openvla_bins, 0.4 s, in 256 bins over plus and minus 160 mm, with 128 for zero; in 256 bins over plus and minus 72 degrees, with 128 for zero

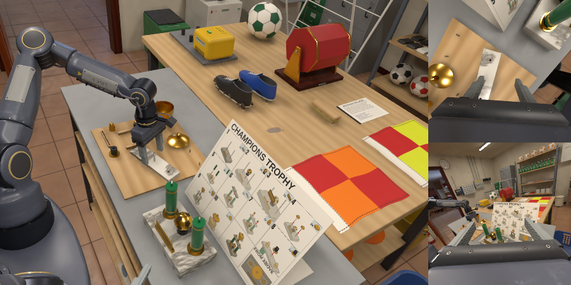R -52 226 529, 30 -54 79, 92 37 -10, 110. L -200 37 1117, 2 81 59, -49 52 -70, 69. Base. Camera 876, 10 -76 -65

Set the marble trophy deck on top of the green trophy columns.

128 128 128 128 128 128 255 125 115 165 133 134 147 159 128 128 128
